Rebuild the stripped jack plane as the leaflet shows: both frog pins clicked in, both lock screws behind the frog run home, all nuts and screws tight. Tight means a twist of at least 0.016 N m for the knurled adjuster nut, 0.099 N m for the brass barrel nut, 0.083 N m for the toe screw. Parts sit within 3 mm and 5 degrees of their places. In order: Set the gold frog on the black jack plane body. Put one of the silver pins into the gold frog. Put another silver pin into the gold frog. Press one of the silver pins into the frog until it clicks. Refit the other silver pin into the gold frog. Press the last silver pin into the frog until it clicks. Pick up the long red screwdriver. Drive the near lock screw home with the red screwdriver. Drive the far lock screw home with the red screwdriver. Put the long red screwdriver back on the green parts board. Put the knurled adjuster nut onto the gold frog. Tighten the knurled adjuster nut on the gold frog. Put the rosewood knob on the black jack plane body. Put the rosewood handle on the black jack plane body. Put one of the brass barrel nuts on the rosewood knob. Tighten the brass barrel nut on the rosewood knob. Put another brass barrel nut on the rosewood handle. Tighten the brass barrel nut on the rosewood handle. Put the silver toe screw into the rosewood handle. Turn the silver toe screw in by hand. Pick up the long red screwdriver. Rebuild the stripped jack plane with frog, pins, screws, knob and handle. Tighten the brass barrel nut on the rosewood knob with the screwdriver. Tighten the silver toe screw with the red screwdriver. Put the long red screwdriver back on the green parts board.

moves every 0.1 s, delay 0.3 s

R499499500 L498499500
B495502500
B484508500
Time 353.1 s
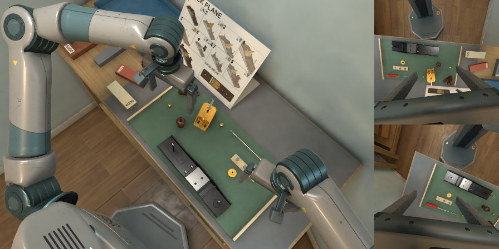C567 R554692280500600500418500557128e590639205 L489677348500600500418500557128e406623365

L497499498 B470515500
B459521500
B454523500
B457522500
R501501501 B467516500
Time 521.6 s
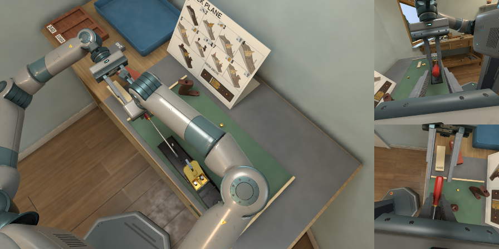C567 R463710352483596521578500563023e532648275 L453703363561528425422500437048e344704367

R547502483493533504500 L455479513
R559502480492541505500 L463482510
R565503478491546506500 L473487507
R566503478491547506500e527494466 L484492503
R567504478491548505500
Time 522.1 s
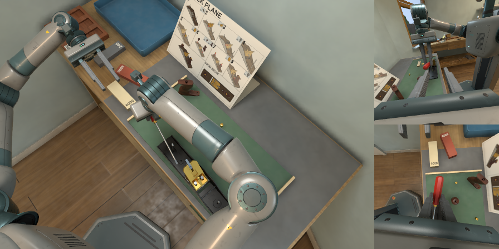C567 R471711350484597521589504546023e537647270 L433695373561528426423500437048e335699365

R566503478491548505500
R566503477492548504500
R566503477493548504500
R567503477493548504500
R566503477493548504500
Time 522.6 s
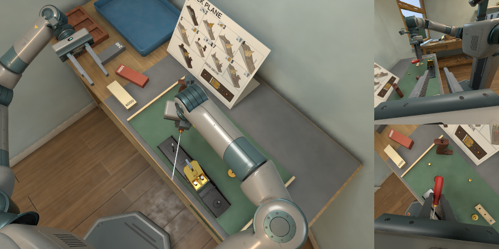C567 R498713341489598517597514479023e549645256 L426692375561528426422500437048e332698364

R566503477493548503500e513498475
R566505477493548502500e511499478
R565508478494549502500e509499480
R564513478494549502500
R562520478495550502500
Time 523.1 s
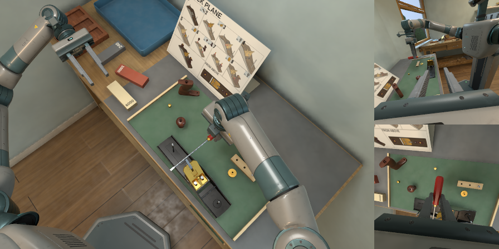C567 R526715332493599513559514421023e557644242 L426692375560528425422500437048e332698364

R559527479495550501500
R557534480495550500500
R554538481495549500500
R552540482495549500500
R546544483496543499500
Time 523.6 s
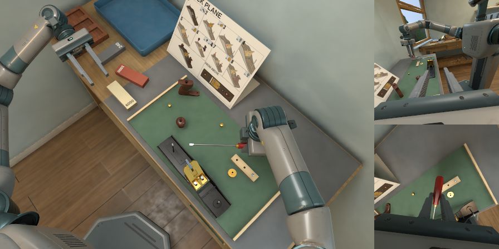C567 R552721324497600507491507401023e561646234 L426692375560528425422500437048e332698364

R536551486497534499500e505522508
R524549490498523499500
R513538494
R505523498
R501511499
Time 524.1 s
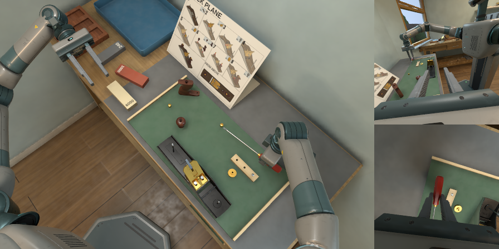C567 R573739317499600502432501426023e564653233 L426692375560528425422500437048e332698364

hold
hold
hold
R500500499500500500523
hold
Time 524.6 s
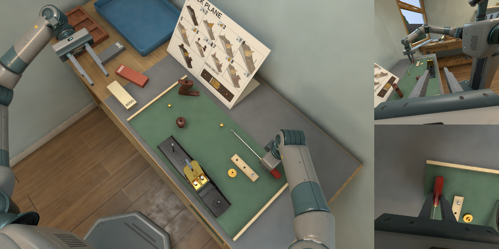C567 R576750316500600500425500434023e565658234 L426692375560528425422500437048e332698364

hold
hold
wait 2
R499488498
R498476498500499500500
R491463497500493500500
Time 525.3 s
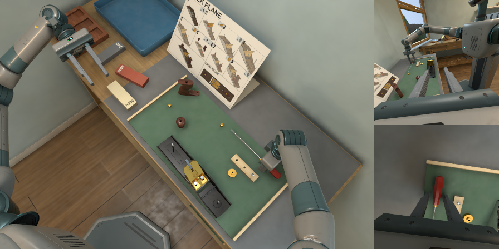C567 R576750316500600500425500434046e565658235 L426692375560528425422500437048e332698364

R483459494500483500503
R472466492500469500500
R464476489500456500500
R458486488500448500500
R454490488499445500500e500495494
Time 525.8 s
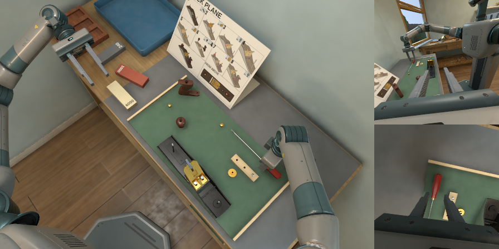C567 R573739316500600501433501426049e565653232 L426692375560528425422500437048e332698364

R453492488499444500500e500497497
R453493487499445500503e499497499
R457495488500448500500e500500499
R464499490500455501500e500502501 Le502497500
R475505493500470501500
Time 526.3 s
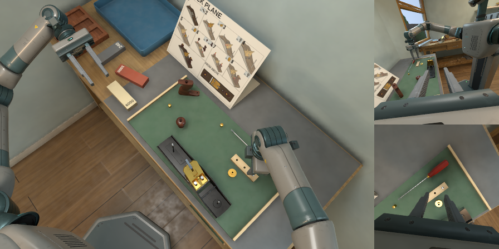C567 R555734311501600500501500400050e565649228 L426692375560528425422500437048e332698364

R486510495 L500498499
R494509497
hold
hold
R500500499500500500500
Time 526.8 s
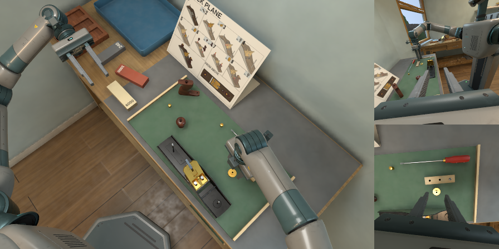C567 R543735308501600500548500413052e565650227 L426691375560528425422500437048e332697364

hold
R500499499
hold
hold
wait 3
R501515499
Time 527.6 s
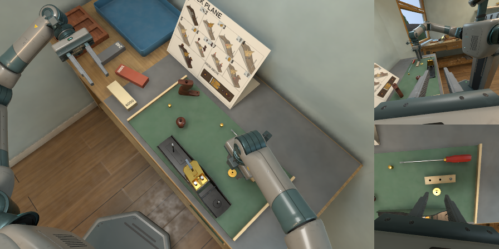C567 R543736308500600500549500413052e565650228 L426691375560528425422500437048e331697364

R501531499
R501542498
R501541498
R500528498
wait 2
R500500499
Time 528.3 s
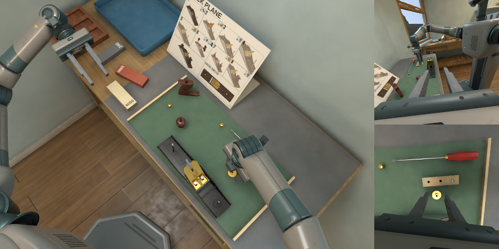C567 R543747308500600500549500413052e567656229 L426692375560528425422500437048e332697364

hold
R500500499500500501460
R500499499500499501460
R500499499500500500460
R500499499500500500500
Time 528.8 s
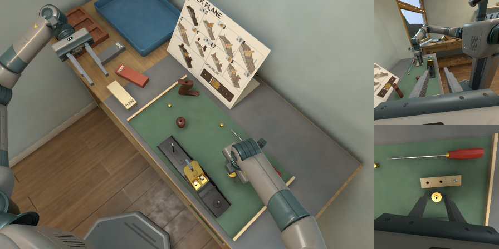C567 R543751308500600500549500413052e567658230 L426691375560528425422500437048e331697364

hold
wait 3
R500488498
R500476499
R499458499e494478498
R495445500501500501500 L501499497
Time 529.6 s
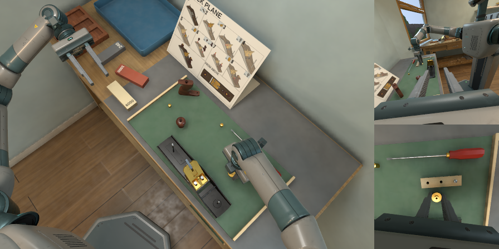C567 R543751308500600500549500413031e567658230 L426691375560528425422500437048e331697364

R487438504507499504500 L509498491501499500500
R477438508514498508500 L520497484501499501503
R466442513521496513500 L537496473502500502500
R457447516525496517500 L549495465503500502500
R449453519528495519500 L557495459503500502500
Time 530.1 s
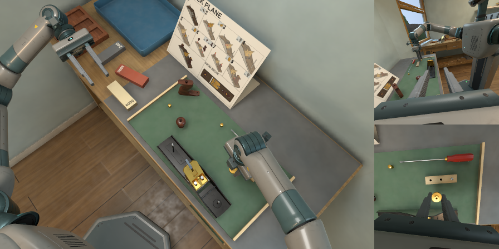C567 R542735309499600502549503413031e566650227 L427691375561528426422500437048e331697364

R444457521529495520500e510514471 L559495457503499502500e529499509
R439460521529495520500 L560495457503499502500e534497510
R437462521529495520500 L559494457503499502503e537495510
R436463521529495520500 L559495457503500502500e542494510
R437463520528494520500 L559495458
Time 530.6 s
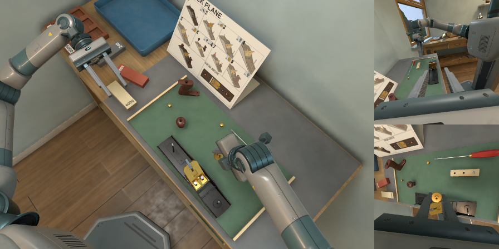C567 R524713316477591535549542423031e569651213 L446690361560533427422500437051e339698366

R441465518526494519500 L555495460502499501500
R448469516524495517500 L549495465502499501500
R460476512518496514500 L536496473502499501500
R471483507513497510500 L525497481
R483490503 L513498489
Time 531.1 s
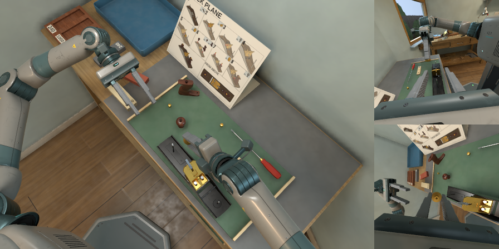C567 R499698325452562562537579451031e572658208 L470688344558537428422500437054e355695370

hold
R496498500501500501500
hold
hold
hold
